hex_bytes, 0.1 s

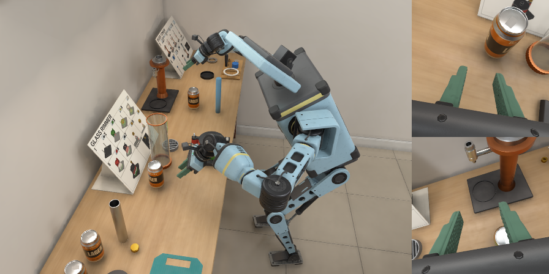R -97 859 1653, -70 69 16, 24 1 97, 53. L -101 1012 1021, -65 76 5, 7 0 100, 38. Base. Camera 1146, 0 63 78, 100 0 0

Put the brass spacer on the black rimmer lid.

800800800800800800857800800800800800800A6887378B851
